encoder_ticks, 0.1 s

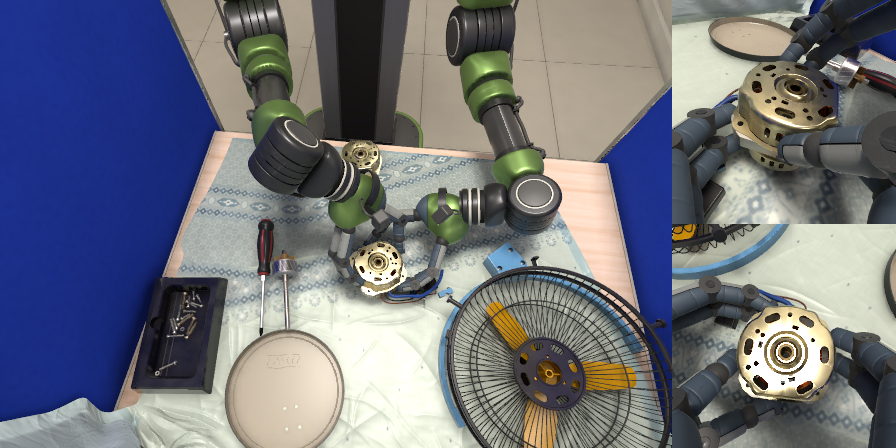R joints -22 23 83 46 -90 64, 619 106 62, 44 35 -83, 67 -74 4, 70, tips 0 -43 145, 12 45 147, -12 44 146. L joints 13 12 79 75 -103 17, 609 126 37, 61 -68 -41, -72 -69 10, 69, tips 0 46 145, 12 -46 147, -12 -36 146. Torso joints 528. Camera 851 97 641, -45 -10 -89, -14 99 -4
1798,2315,2992,2576,1024,2774,70,0,-43,145,12,45,147,-12,44,146,2201,2181,2942,2901,878,2241,69,0,46,145,12,-46,147,-12,-36,146,528

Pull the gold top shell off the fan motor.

1800,2317,2996,2577,1018,2775,55,0,-4,134,12,11,141,-12,10,140,2202,2182,2934,2903,878,2237,55,0,6,134,12,-12,140,-12,-4,137,528
